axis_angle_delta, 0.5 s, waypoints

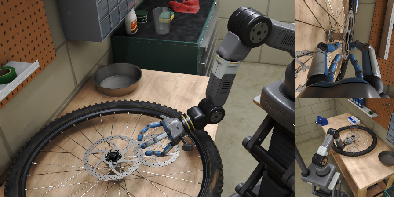R 580 -83 107, 95 -14 -29, 10 -73 68, 34, tips 0 -24 123, 24 0 123, 0 24 123, -24 0 123. Camera 868 567 791, -35 -73 -58, -88 46 -6

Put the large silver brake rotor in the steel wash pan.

position: 1.2 -0.2 -0.2; rotation: -0.05 -1.00 0.04 2.1; gripper: 3.4; thumb: 0.0 0.0 0.0; index: 0.0 0.0 0.0; middle: 0.0 0.0 0.0; ring: 0.0 0.0 0.0
